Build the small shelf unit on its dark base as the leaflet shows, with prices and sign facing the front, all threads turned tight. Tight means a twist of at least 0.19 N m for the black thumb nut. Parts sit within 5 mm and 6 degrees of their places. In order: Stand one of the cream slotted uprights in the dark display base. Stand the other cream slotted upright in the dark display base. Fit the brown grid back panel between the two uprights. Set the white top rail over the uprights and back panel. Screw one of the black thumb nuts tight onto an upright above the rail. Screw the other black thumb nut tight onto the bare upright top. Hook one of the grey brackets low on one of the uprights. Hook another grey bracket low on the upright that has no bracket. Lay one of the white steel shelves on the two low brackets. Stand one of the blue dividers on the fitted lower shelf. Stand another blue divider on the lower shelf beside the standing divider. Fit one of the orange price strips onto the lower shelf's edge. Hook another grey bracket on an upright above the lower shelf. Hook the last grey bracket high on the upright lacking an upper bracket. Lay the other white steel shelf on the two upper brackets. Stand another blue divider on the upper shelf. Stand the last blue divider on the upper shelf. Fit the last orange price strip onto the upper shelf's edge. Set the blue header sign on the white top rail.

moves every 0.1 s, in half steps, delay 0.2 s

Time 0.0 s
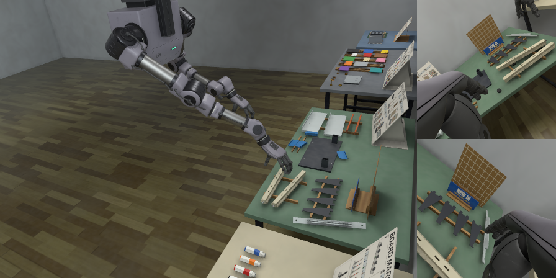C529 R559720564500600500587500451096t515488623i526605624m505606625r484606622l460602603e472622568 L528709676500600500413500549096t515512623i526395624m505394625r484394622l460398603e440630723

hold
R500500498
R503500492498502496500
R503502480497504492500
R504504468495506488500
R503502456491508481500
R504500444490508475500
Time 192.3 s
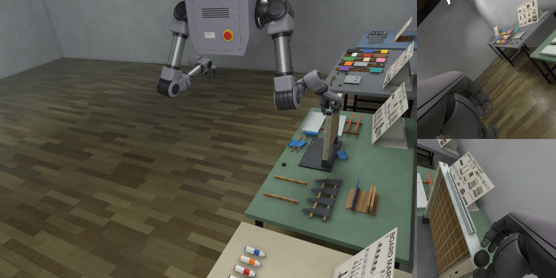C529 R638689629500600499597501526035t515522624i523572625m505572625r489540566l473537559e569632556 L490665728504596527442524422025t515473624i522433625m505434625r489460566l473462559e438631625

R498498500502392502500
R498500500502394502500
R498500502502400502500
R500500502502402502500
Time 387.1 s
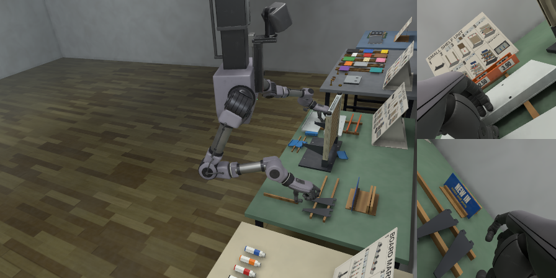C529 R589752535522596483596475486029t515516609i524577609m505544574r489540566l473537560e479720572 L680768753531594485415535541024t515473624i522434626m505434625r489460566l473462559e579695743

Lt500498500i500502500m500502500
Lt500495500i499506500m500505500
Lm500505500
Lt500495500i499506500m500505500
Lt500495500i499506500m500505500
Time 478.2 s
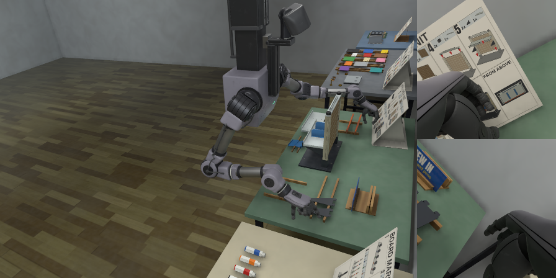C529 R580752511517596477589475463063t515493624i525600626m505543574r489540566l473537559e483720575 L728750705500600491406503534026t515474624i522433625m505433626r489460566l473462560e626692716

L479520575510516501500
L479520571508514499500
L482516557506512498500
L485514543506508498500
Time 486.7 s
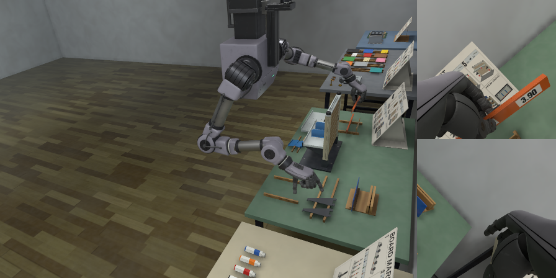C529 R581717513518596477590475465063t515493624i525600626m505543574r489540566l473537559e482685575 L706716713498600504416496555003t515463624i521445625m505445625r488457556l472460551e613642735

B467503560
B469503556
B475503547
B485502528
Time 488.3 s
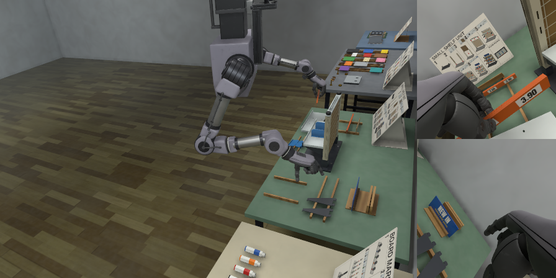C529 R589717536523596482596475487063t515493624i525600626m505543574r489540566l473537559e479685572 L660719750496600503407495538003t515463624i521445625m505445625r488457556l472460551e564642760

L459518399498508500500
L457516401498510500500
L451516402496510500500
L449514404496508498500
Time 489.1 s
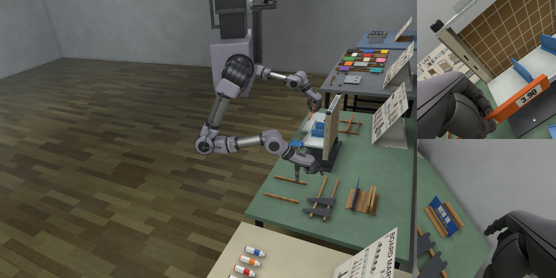C529 R589717536523596482596475487063t515493624i525600626m505543574r489540566l473537559e479685573 L641725710497600501413497549003t515463624i521445625m505445625r488457556l472460551e549659752

L440508410496502494500
L448512408497502492500
L462518413496502494500
L475522420494502494500
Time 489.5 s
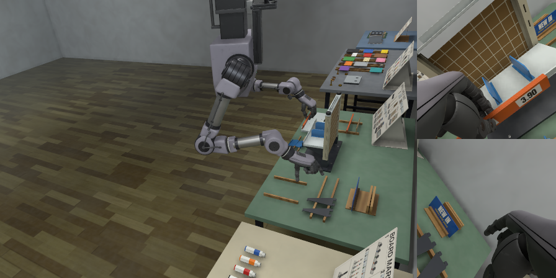C529 R589717536522596482596475487063t515493624i525600626m505543574r489540566l473537559e479685573 L628726691502600499414502551003t515463624i521445625m505445625r488457556l472460551e533674737

L490520435
L497518452496500498500
L500512474
hold
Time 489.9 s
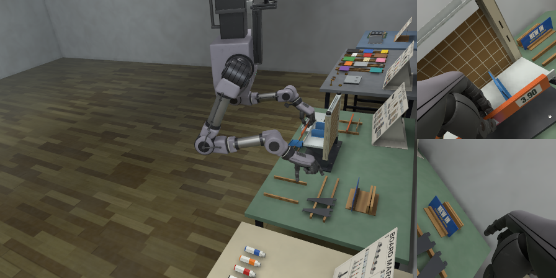C529 R589717535523596482596475487063t515493624i525600626m505543574r489540566l473537559e479685573 L624730676506600496415507552003t515463624i521445625m505445625r488457556l472460551e522686709

hold
hold
L502500498
L506500496
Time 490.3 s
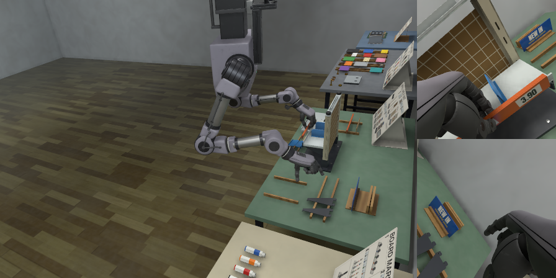C529 R589717536523596482596475487063t515493624i525600626m505543574r489540566l473537559e479685572 L624732673506600495415508552003t515463624i521445625m505445625r488457556l472460551e522688703

L510502495
L510502495500500498500
L508502495
L508504497
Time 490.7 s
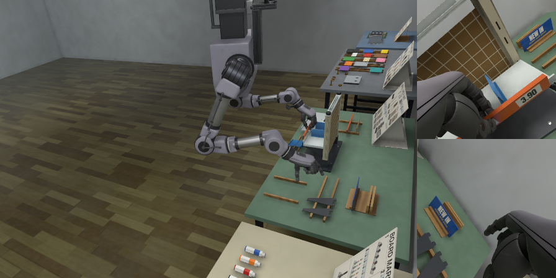C529 R589717536523596482596475487063t515493624i525600626m505543574r489540566l473537559e479685572 L625732673506600495415508552003t515463624i521445625m505445625r488457556l472460551e523689702

L506506498502500500500
L504508498
L500510498
L500510500
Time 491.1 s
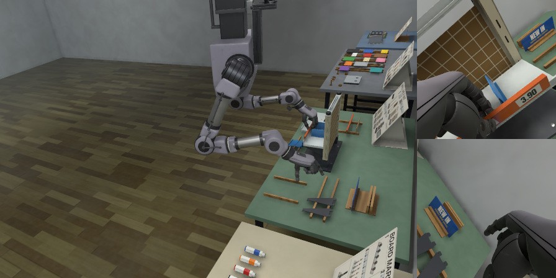C529 R589717536523596482596475487063t515493624i525600626m505543574r489540566l473537559e479685572 L627733672507600496415508552003t515463624i521445625m505445625r488457556l472460551e524689700

L500510500
L500512500
L500510500
L500508500
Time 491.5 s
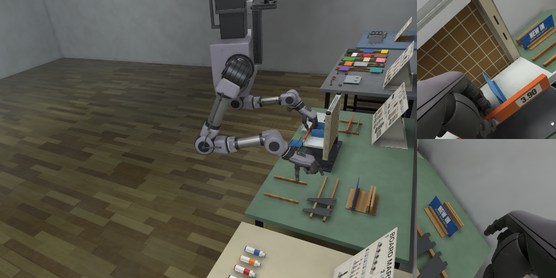C529 R589717536523596482596475487063t515493624i525600626m505543574r489540566l473537559e479685572 L627735672507600496415508552003t515463624i521445625m505445625r488457556l472460551e524690700

L500508500
L498506500
L500504500
hold
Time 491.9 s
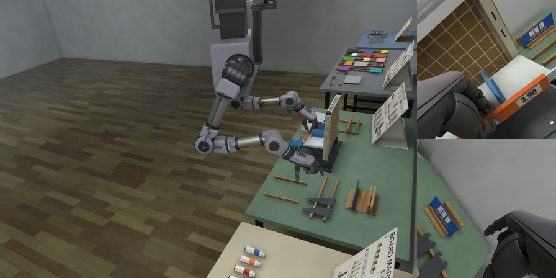C529 R589717536523596482596475487063t515493624i525600626m505543574r489540566l473537559e479685572 L627737672507600496415508552003t515463624i521445625m505445625r488457556l472460551e524690699

hold
Lt503485495i499510496m500507497
Lt501495499i500503499m500502499
Lt500501500i500499500m500499500
hold
Li500499500m500499500
Lt500500499i500499500m500499500
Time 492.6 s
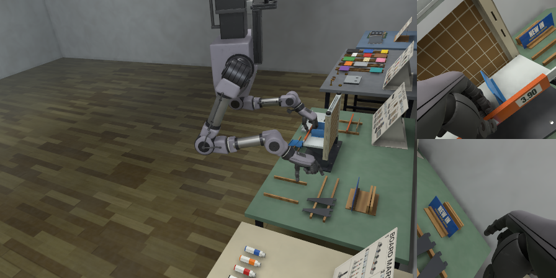C529 R589717536523596482596475487063t515493624i525600626m505543574r489540566l473537559e479685572 L627737672507600496415508552006t515464624i521444625m505444625r488457556l472460551e524690699

Lt500503500i500497500m500497500
Lt500507500i501492500m500492500r500501503l500501502
Lt500510501i501490500m500490500r500502506l501502505
Lt500506500r500503507l501502506
Lr500502506l500501505
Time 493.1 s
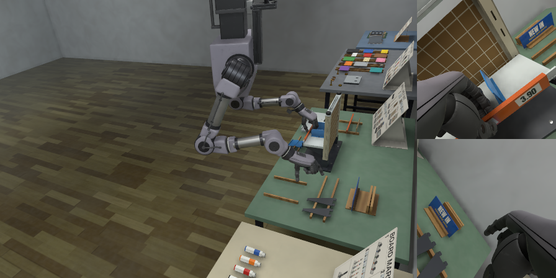C529 R589717536523596482596475487063t515493624i525600626m505543574r489540566l473537559e479685572 L627737672507600496415508552013t515468624i522440625m505440625r488457556l472460552e524690699

Li500499500r500501504l500500503
L500498500r500500503l500500502
L498494500
L498488502
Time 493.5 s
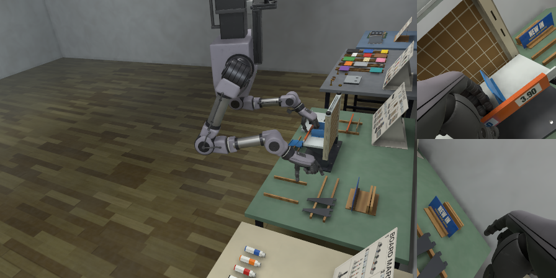C529 R589717536523596482596475487063t515493624i525600626m505543574r489540566l473537559e479685572 L627737672507600496415508552026t515473624i522432625m505433625r489460564l473462558e524690699

L498480502
L498472502
L498470500
L498476500
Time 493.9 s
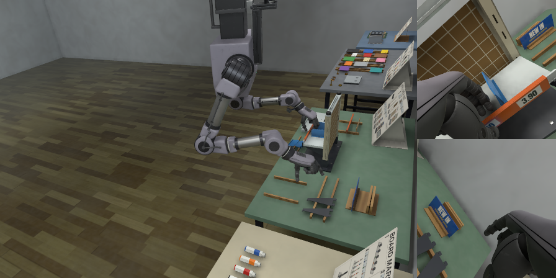C529 R589717536523596482596475487063t515493624i525600626m505543574r489540566l473537559e479685572 L626735672507600496415508552026t515474624i522432625m505433625r489460566l473462559e524689700

L500488500
hold
L500498500
hold
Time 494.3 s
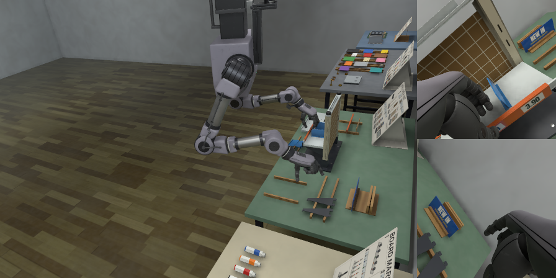C529 R589717536523596482596475487063t515493624i525600626m505543574r489540566l473537559e479685572 L626730672507600496415508552026t515474624i522432625m505433625r489460566l473462559e523689701

hold
Rt500499500i500501500
Rt500498500i500502500
Rt500496499i500504499
Rt500496499
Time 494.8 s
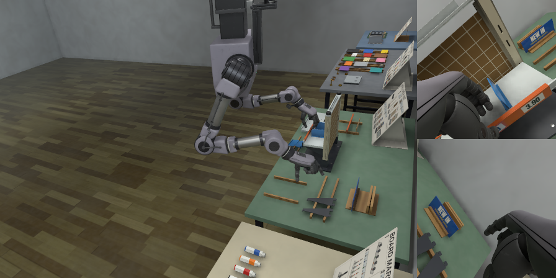C529 R589717536523596482596475487065t515492624i525601626m505543574r489540566l473537559e479685572 L626730672507600496415508552026t515474624i522432625m505433625r489460566l473462559e524689701

Ri500502499
hold
hold
hold
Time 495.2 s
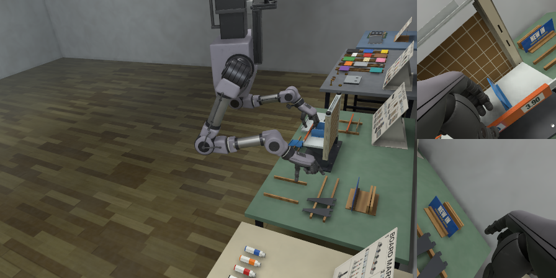C529 R589717536523596482596475487070t515488623i526602625m505543574r489540566l473537559e479685572 L626730672507600496415508552026t515474624i522432625m505433625r489460566l473462559e524689701

R506508504500494502500t500501501i500501500 L499492508500496496500
R511518509500486504500t501505501i500498499 L499484516503492492500
R519530515500478506500t500508501i499494499 L498474524503488486500
R523538518499474508500t500510501i499492499 L500466528503484482500
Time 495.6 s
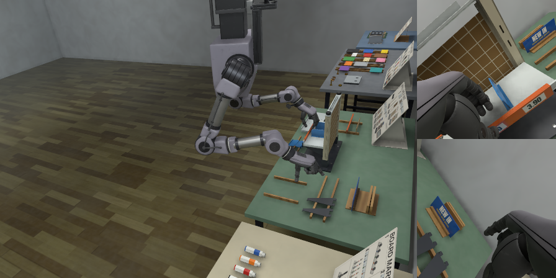C529 R590718536522596483597476490069t515488623i525600626m505543574r489540566l473537559e479685572 L626729673509600497414510550026t515474624i522432625m505433625r489460566l473462559e523689701

R527546522499468510500t500511501i499491498 L500460532505482480500
R528548524501466510500i499490493 L500462532505484482500
R529548522501464510500t500505496i499490489 L500470524503486486500
R528550524501464510500t500507492i499491487 L501478518503490490500
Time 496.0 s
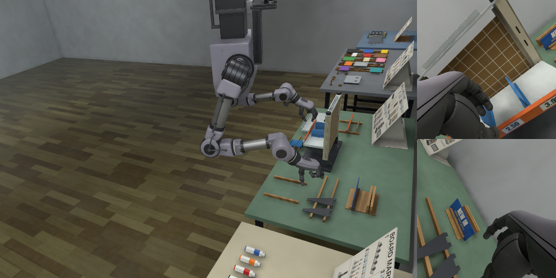C529 R594727540519597486598482510050t515501625i524589624m505543574r489540566l473537559e485687570 L626721680521598501411519540026t515474624i522432625m505433625r489460566l473462559e517686704

R528550524501464510500t500509488i500496493 L499488510502494494500
R526548524501464508500t500509487i500497496 L500496504
R525548522501464508500t500504500i500497499
R523548520501464508500t500499501i500499499
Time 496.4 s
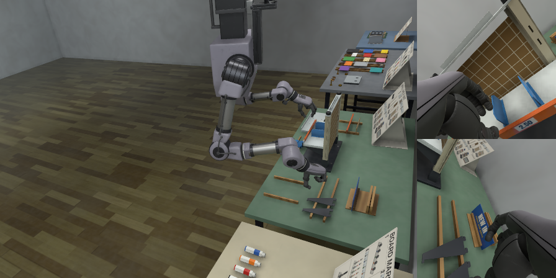C529 R600738546515598492593489536034t515512615i524578611m505543574r489540566l473537559e495691567 L627717683527596505409524535026t515474624i522432625m505433625r489460566l473462559e513684706

R525548520501464508500t500501496
R523548518501464508500t501504496i500497499r500500499
R521546517502464506500t500499499i500501500r500501500
R521544517504464506500t500500498i500501500r500500501
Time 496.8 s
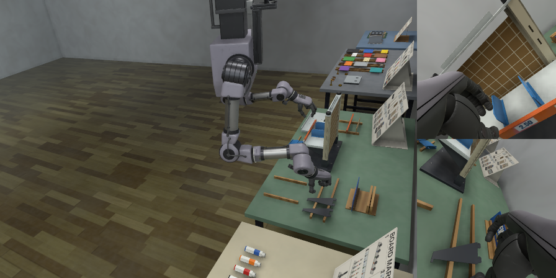C529 R605748550511599496580494559030t515515611i524576610m505543574r489540566l473537559e506693565 L627717683527596505410524535026t515474624i522432625m505433625r489460566l473462559e513684705

R519544517504466506500r500500501
R519542517504466506500
R515540517504466506500
R515536515504468506500
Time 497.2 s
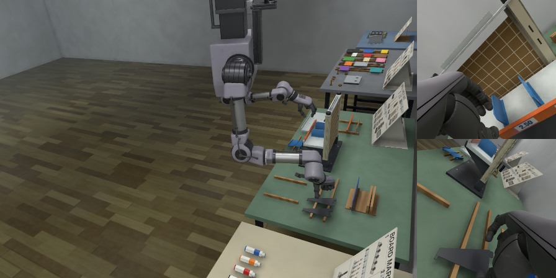C529 R609758554507600500563495578030t516515609i524577610m505543574r489540567l473537559e520694563 L627717683527596505410524535026t515474624i522432625m505433625r489460566l473462559e513684705

R511526509502476504500
R508520507502482502500
R502510504
hold
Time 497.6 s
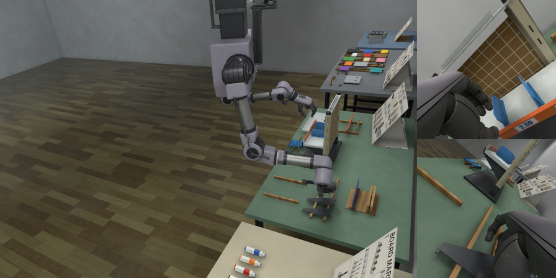C529 R612765557503600503545495589030t516515608i524577610m505543574r489540567l473537559e532692563 L627717683527596505410524535026t515474624i522432625m505433625r489460566l473462559e513684705

hold
R500500500
hold
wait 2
L500500498
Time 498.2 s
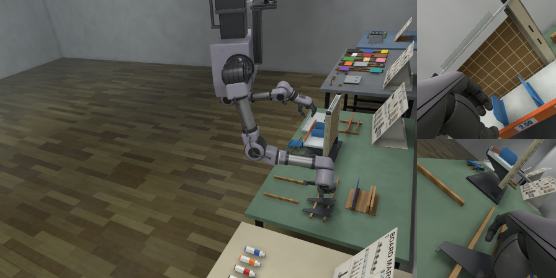C529 R612766557503600504543495590030t516515608i524577610m505543574r489540567l473537559e535692563 L627717683527596505410524535026t515474624i522432625m505433625r489460566l473462559e513684705

hold
hold
hold
R500504500500500502500
R500510500
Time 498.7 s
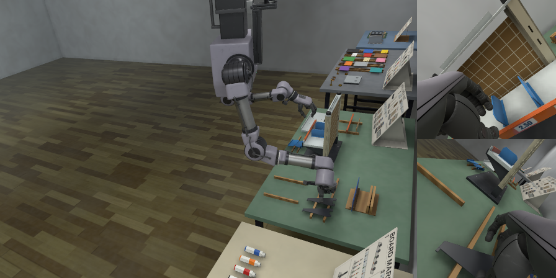C529 R612766557503600504543495590030t516515608i524577610m505543574r489540567l473537559e535692563 L627717683527596505410524535026t515474624i522432625m505433625r489460566l473462559e513684705

R500516502498500502500
R498518502
R500518500
R500520498
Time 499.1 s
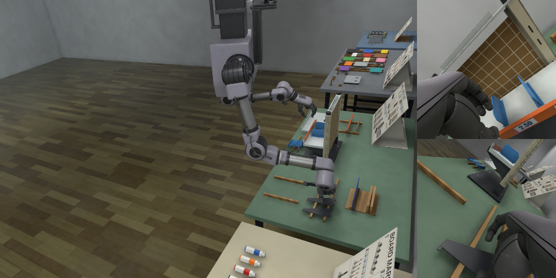C529 R612768557501600503543496590030t516515608i524577610m505543574r489540567l473537559e536692563 L627717683527596505410524535026t515474624i522432625m505433625r489460566l473462559e513684705

R500518500
R500516500
R500514500
R500508500
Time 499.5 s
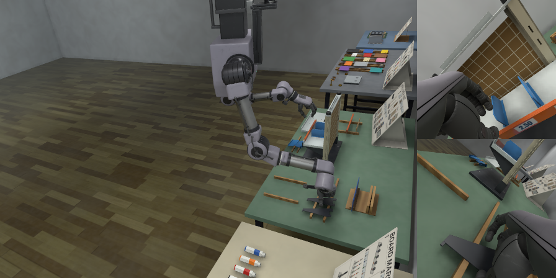C529 R612772557502600503543497590030t516515608i524577610m505543574r489540567l473537559e537691563 L627717683527596505410524535026t515474624i522432625m505433625r489460566l473462559e513684705

R500504500
hold
hold
Rt500502500i500498500
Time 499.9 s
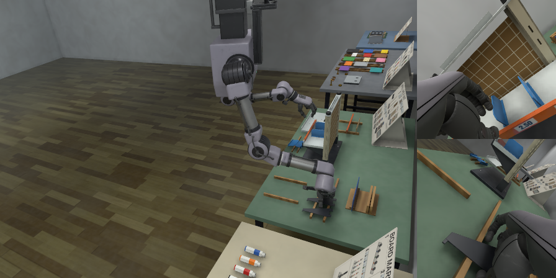C529 R612774557501600503543497590030t516515608i524577610m505543574r489540567l473537559e539691563 L627717683527596505410524535026t515474624i522432625m505433625r489460566l473462559e513684705

Rt500505500i500495500
R500500500500500502500
Rt500505500i500495500
Rt500504500i500495500
Rt500499500i500499500
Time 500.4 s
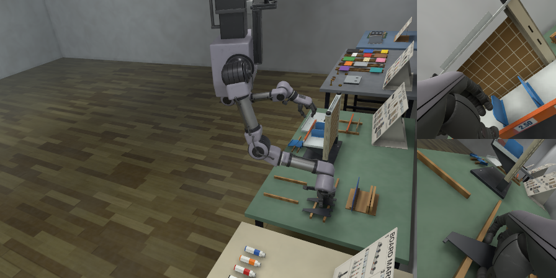C529 R612774557501600503543497590023t516520608i523572610m505543574r489540567l473537559e539691563 L627717683527596505410524535026t515474624i522432625m505433625r489460566l473462559e513684705

Rt500502499i500497498m500500499r500500499
Rt501506498i500494497m500500497r500500497l500500498
Rt501508498i500492497
Rm500500497r500500497l500500497
Rt500506499i499495499m500500497r500500497
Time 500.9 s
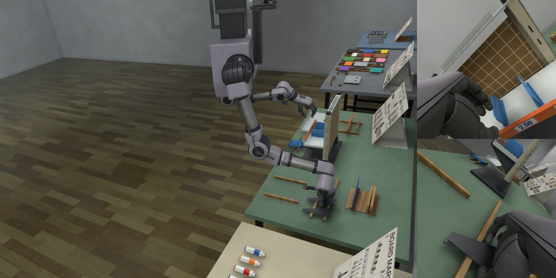C529 R612774557501600503543497590020t516521608i523570609m505544572r489540565l473537558e539691563 L627717683527596505410524535026t515474624i522432625m505433625r489460566l473462559e513684705

R500498500t500504500i500497500m500500497r500500497l500500498
R500492500m500500497l500501498
R500480500i500496499m500500499r500501498
R500470500
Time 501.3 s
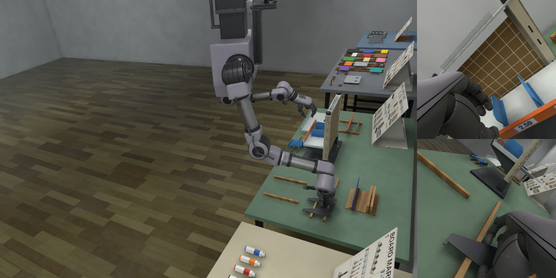C529 R612773557501600503543497590019t515522608i523569610m505544568r489540561l473537555e539691563 L627717683527596505410524535026t515474624i522432625m505433625r489460566l473462559e513684705

R500470500t501505499i500495499r500501500
R500474500
R500484500
hold
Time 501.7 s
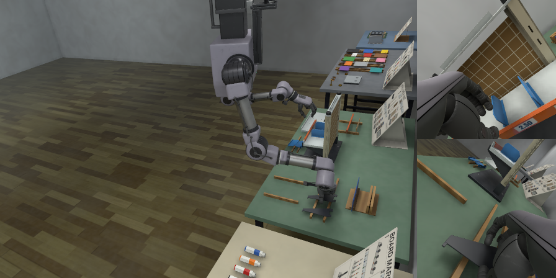C529 R612768557501600503543497590019t515522609i523569610m505544568r488541560l473538554e536692563 L627717683527596505410524535026t515474624i522432625m505433625r489460566l473462559e513684705

hold
hold
R495498512504504498500 L498502502498498506500i500502500m500502500
R490496525510508499500 L496504502493494512500i500501500m500501500
R483496541518514499500 L492506503491490517500t500494499i500504499m500503499r500500499
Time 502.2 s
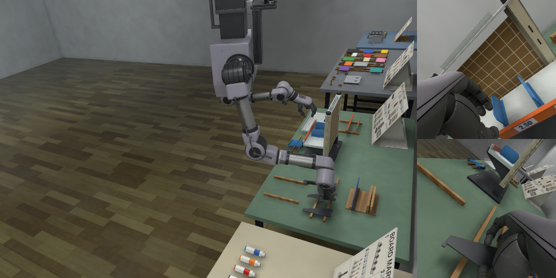C529 R612766557501600503543497590019t515522609i523569610m505544568r488541560l473538554e535692563 L627717683527596505410524535026t515474624i522432625m505433625r489460566l473462559e513684705

R479494549524518500500 L490508503490486523500t500500501i500502500m500502500r500500501
R474492554528520500500 L488508503488484529500t500501500i500501500m500501500r500500501
R470490562530522500500 L484510503486482531500t501494499i500504499m500504499r500500499l500500499
R469490564532524500500 L484510503486482531500t500499500i500501500m500501500r500500499l500500501
